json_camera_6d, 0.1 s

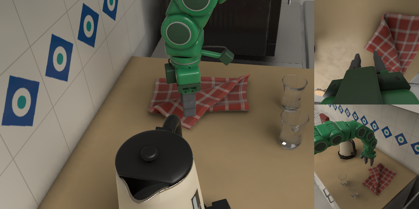R 73 2 841, 10 77 63, -8 -63 77, 40. Camera 616, -10 -77 -63
{"arm": {"position": [0.073, 0.002, 0.841], "rotation": [-0.992, 0.125, 0.004, -0.076, -0.628, 0.774], "gripper": 0.040}}

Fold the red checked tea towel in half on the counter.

{"arm": {"position": [0.073, 0.004, 0.841], "rotation": [-0.992, 0.124, -0.002, -0.079, -0.626, 0.776], "gripper": 0.040}}
